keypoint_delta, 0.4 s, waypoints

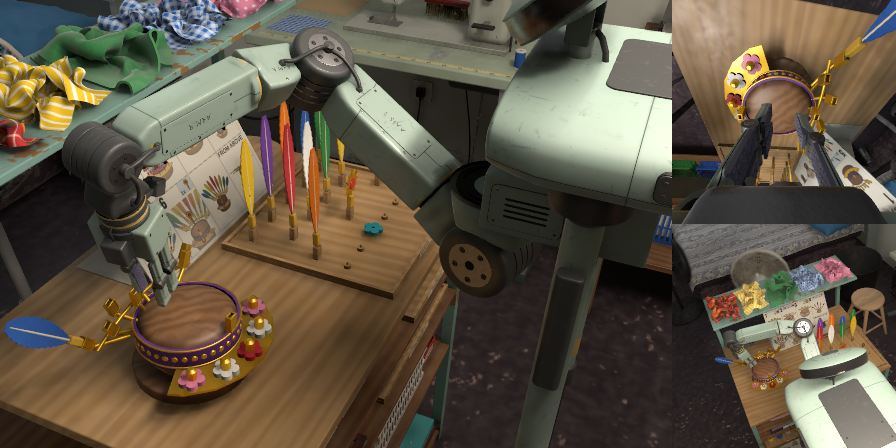R -252 667 845, 6 96 27, -95 -3 31, 30. Base. Camera 874, 0 56 83, 100 -1 0

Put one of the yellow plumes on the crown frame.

R628490597492505479490505474 B500500500
